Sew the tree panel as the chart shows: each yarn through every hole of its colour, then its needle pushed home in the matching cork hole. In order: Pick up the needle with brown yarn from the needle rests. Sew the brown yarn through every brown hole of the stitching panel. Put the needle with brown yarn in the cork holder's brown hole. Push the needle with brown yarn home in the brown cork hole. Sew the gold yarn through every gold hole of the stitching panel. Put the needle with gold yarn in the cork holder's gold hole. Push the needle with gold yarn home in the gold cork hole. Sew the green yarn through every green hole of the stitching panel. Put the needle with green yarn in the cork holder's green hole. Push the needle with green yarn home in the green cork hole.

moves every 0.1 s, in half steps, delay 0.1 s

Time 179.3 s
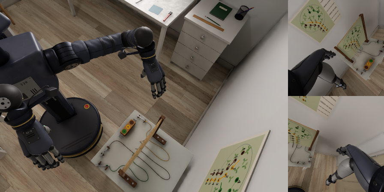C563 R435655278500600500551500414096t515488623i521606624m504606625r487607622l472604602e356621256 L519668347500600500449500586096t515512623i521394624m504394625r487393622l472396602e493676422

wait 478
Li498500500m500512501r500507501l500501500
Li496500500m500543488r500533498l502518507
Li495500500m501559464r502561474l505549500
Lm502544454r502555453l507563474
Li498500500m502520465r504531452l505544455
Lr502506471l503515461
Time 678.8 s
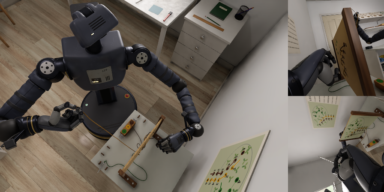C563 R455639308564463567571561465000t517537607i520551609m507545565r490541558l478541552e354699306 L534720293418555486541575552008t517469607i518436608m506457574r490460566l479461559e575731385

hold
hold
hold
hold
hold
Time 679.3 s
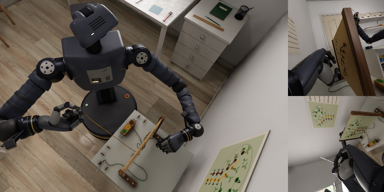C563 R455639308564463567571561465000t517537607i520551609m507545565r490541558l478541552e354699306 L534720293418555486541575552008t517469607i518436608m506457574r490460566l479461559e575731385

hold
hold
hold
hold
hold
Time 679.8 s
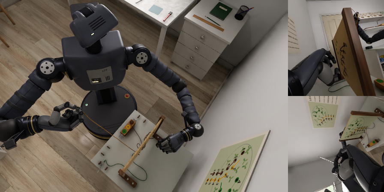C563 R455639308564463567571561465000t517537607i520551609m507545565r490541558l478541552e354699306 L534720293418555486541575552008t517469607i518436608m506457574r490460566l479461559e575731385

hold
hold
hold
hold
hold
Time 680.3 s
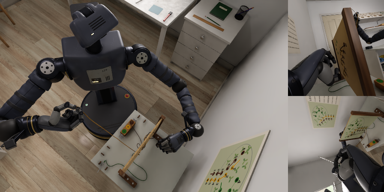C563 R455639308564463567571561465000t517537607i520551609m507545565r490541558l478541552e354699306 L534720293418555486541575552008t517469607i518436608m506457574r490460566l479461559e575731385

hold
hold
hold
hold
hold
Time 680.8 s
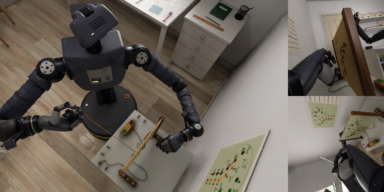C563 R455639308564463567571561465000t517537607i520551609m507545565r490541558l478541552e354699306 L534720293418555486541575552008t517469607i518436608m506457574r490460566l479461559e575731385

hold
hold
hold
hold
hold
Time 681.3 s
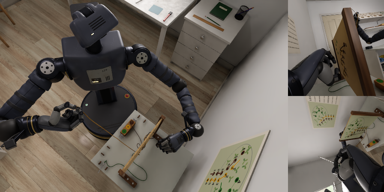C563 R455639308564463567571561465000t517537607i520551609m507545565r490541558l478541552e354699306 L534720293418555486541575552008t517469607i518436608m506457574r490460566l479461559e575731385

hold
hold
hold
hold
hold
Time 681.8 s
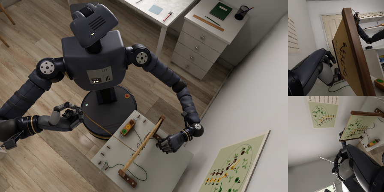C563 R455639308564463567571561465000t517537607i520551609m507545565r490541558l478541552e354699306 L534720293418555486541575552008t517469607i518436608m506457574r490460566l479461559e575731385

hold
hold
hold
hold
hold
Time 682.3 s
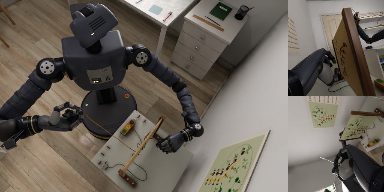C563 R455639308564463567571561465000t517537607i520551609m507545565r490541558l478541552e354699306 L534720293418555486541575552008t517469607i518436608m506457574r490460566l479461559e575731385

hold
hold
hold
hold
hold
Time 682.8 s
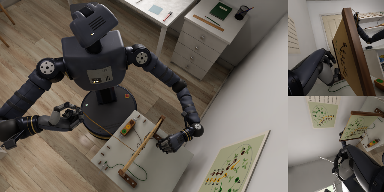C563 R455639308564463567571561465000t517537607i520551609m507545565r490541558l478541552e354699306 L534720293418555486541575552008t517469607i518436608m506457574r490460566l479461559e575731385

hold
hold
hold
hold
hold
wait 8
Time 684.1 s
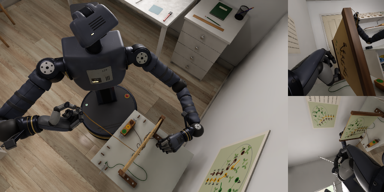C563 R455639308564463567571561465000t517537607i520551609m507545565r490541558l478541552e354699306 L534720293418555486541575552008t517469607i518436608m506457574r490460566l479461559e575731385

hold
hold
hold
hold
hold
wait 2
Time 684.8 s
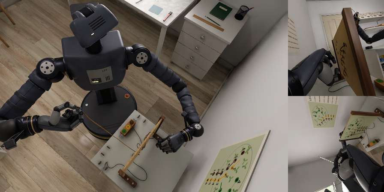C563 R455639308564463567571561465000t517537607i520551609m507545565r490541558l478541552e354699306 L534720293418555486541575552008t517469607i518436608m506457574r490460566l479461559e575731385

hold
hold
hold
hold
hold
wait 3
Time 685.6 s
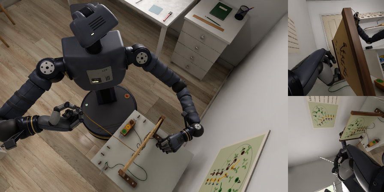C563 R455639308564463567571561465000t517537607i520551609m507545565r490541558l478541552e354699306 L534720293418555486541575552008t517469607i518436608m506457574r490460566l479461559e575731385

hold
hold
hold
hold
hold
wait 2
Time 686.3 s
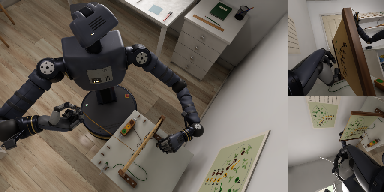C563 R455639308564463567571561465000t517537607i520551609m507545565r490541558l478541552e354699306 L534720293418555486541575552008t517469607i518436608m506457574r490460566l479461559e575731385

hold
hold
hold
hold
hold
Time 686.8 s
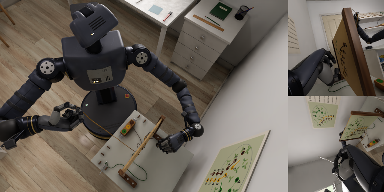C563 R455639308564463567571561465000t517537607i520551609m507545565r490541558l478541552e354699306 L534720293418555486541575552008t517469607i518436608m506457574r490460566l479461559e575731385

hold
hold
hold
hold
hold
